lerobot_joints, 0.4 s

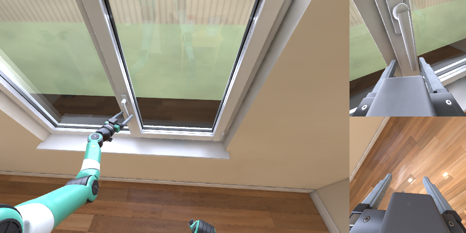R joints -34 43 12 0 -55 34, 335 25 982, 0 0 -100, 0 -100 0, 80. L joints 72 22 64 -109 36 97, 301 706 1216, 77 60 -23, 59 -80 -11, 58. Torso joints 592. Base. Camera 243 66 1828, 36 57 -74, 84 -54 0
{"right_j1.pos": -33.8, "right_j2.pos": 42.6, "right_j3.pos": 12.5, "right_j4.pos": 0.0, "right_j5.pos": -55.1, "right_j6.pos": 33.8, "right_grip.pos": 100, "left_j1.pos": 72.5, "left_j2.pos": 22.4, "left_j3.pos": 64.3, "left_j4.pos": -108.7, "left_j5.pos": 35.5, "left_j6.pos": 97.0, "left_grip.pos": 73, "t1.pos": 591.7, "forward.pos": 0.0, "left.pos": 0.0, "turn_left.pos": 0.0}

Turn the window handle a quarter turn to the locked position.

{"right_j1.pos": -33.8, "right_j2.pos": 42.6, "right_j3.pos": 12.6, "right_j4.pos": 0.0, "right_j5.pos": -55.2, "right_j6.pos": 33.8, "right_grip.pos": 100, "left_j1.pos": 80.6, "left_j2.pos": 8.6, "left_j3.pos": 89.2, "left_j4.pos": -116.4, "left_j5.pos": 47.4, "left_j6.pos": 107.7, "left_grip.pos": 100, "t1.pos": 591.8, "forward.pos": -0.1, "left.pos": 0.1, "turn_left.pos": 0.0}
